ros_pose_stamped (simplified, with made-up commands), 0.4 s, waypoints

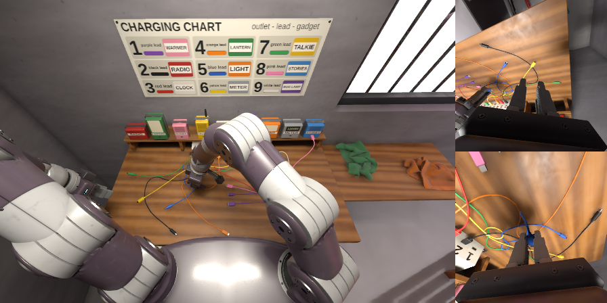R 400 139 911, 6 26 -96, -97 25 1, 16. L 301 420 1028, 24 -20 -95, 48 87 -6, 23. Base. Head 0 52. Camera 17 3 1618, 61 0 -79, 0 -100 0
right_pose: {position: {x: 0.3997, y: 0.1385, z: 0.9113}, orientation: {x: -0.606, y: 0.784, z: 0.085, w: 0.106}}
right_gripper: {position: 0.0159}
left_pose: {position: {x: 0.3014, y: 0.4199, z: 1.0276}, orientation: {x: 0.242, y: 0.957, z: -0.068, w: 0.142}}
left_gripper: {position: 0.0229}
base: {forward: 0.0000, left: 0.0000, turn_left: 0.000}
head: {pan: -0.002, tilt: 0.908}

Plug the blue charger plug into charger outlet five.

right_pose: {position: {x: 0.4493, y: 0.0884, z: 0.9122}, orientation: {x: -0.418, y: 0.898, z: 0.056, w: 0.124}}
right_gripper: {position: 0.0000}
left_pose: {position: {x: 0.3012, y: 0.4199, z: 1.0277}, orientation: {x: 0.243, y: 0.957, z: -0.067, w: 0.142}}
base: {forward: 0.0001, left: 0.0000, turn_left: 0.000}
